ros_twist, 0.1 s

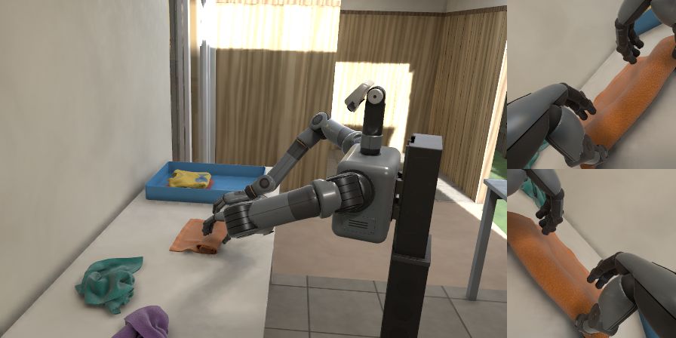R 622 -154 854, 36 9 -93, 80 48 36, 55, tips 17 13 124, 27 84 125, 6 85 125, -16 83 121. L 576 11 852, 36 10 -93, -93 4 -35, 54, tips 17 -13 123, 27 -82 125, 6 -84 125, -16 -84 121. Base. Camera -96 1387 1605, 34 -89 -30, -93 -37 3

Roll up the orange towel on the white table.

right_twist: {linear: {x: -0.008, y: -0.002, z: -0.047}, angular: {x: 0.00, y: 0.00, z: 0.00}}
right_gripper: {position: 0.053}
right_thumb: {thumb_x: 0.000, thumb_y: 0.000, thumb_z: 0.000}
right_index: {index_x: 0.000, index_y: 0.000, index_z: 0.000}
right_middle: {middle_x: 0.000, middle_y: 0.000, middle_z: 0.000}
right_ring: {ring_x: 0.000, ring_y: 0.000, ring_z: 0.000}
left_twist: {linear: {x: -0.009, y: -0.001, z: -0.048}, angular: {x: 0.00, y: 0.00, z: 0.00}}
left_gripper: {position: 0.054}
left_thumb: {thumb_x: 0.000, thumb_y: 0.000, thumb_z: 0.000}
left_index: {index_x: 0.000, index_y: 0.000, index_z: 0.000}
left_middle: {middle_x: 0.000, middle_y: 0.019, middle_z: 0.000}
left_ring: {ring_x: 0.000, ring_y: 0.000, ring_z: 0.000}
cmd_vel: {linear: {x: 0.000, y: 0.000}, angular: {z: 0.00}}
